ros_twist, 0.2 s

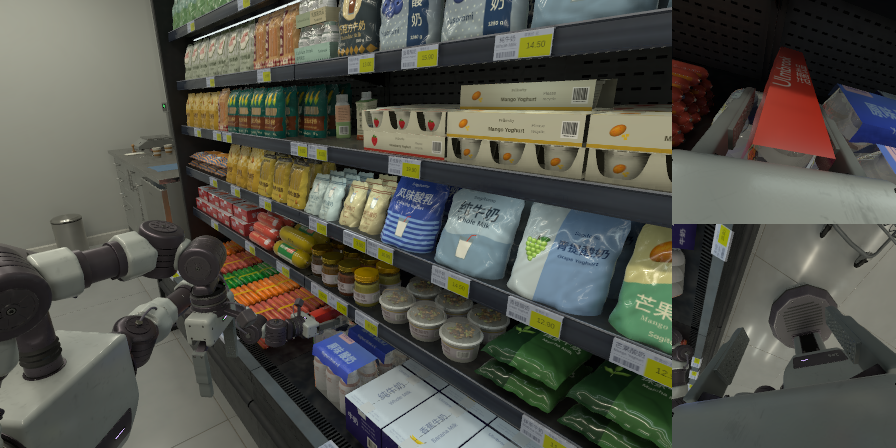R 371 64 431, 0 0 -100, 0 -100 0, 104. L 459 732 148, 68 72 -13, 73 -69 0, 72. Camera 715 -546 929, -16 94 -31, 99 16 -4

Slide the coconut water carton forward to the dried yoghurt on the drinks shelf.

right_twist: {linear: {x: 0.000, y: 0.000, z: 0.000}, angular: {x: 0.00, y: 0.00, z: 0.00}}
right_gripper: {position: 0.104}
left_twist: {linear: {x: -0.016, y: -0.018, z: -0.001}, angular: {x: 0.00, y: 0.00, z: 0.00}}
left_gripper: {position: 0.072}
